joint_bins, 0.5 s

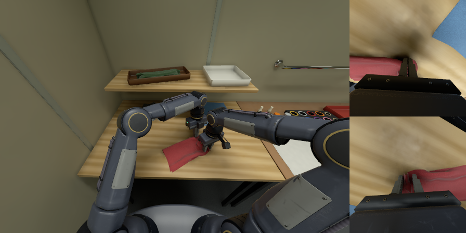R joints -12 16 1 110 -22 60 0, 397 -171 14, 0 1 -100, -43 90 1, 25. L joints -27 61 23 55 -26 86 -104, 484 -123 19, -16 -6 -98, 43 -90 -1, 2. Torso joints 308. Base. Head 0 42. Camera 56 -1 549, 74 0 -67, 0 -100 0

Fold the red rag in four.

126 128 129 129 129 128 132 38 128 128 128 128 128 128 128 9 128 128 128 128 128 128
